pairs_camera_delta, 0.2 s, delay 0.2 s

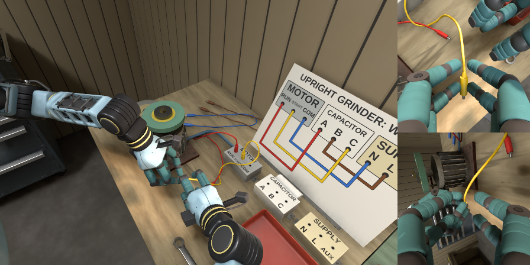R -21 130 596, -36 -25 90, 18 93 33, 27, tips 19 -22 131, 19 22 131, -19 21 131, -19 -21 131. L -69 115 642, 44 69 57, -16 69 -71, 7, tips 18 12 131, 19 -11 131, -19 -11 130, -19 12 130. Base. Camera 1453, -2 -70 -72

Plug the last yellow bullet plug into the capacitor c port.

R: position x=+0 y=+0 z=+0 grip=-1 thumb thumb_x=+0 thumb_y=+0 thumb_z=+0 index index_x=+0 index_y=+0 index_z=+0 middle middle_x=+0 middle_y=+0 middle_z=+0 | L: position x=+0 y=+0 z=+0 grip=+66 thumb thumb_x=+0 thumb_y=+42 thumb_z=+1 index index_x=+0 index_y=-27 index_z=+4 middle middle_x=+0 middle_y=+16 middle_z=-7 ring ring_x=+0 ring_y=-16 ring_z=-7 | base forward=+0 left=+0 turn_left=+0.0
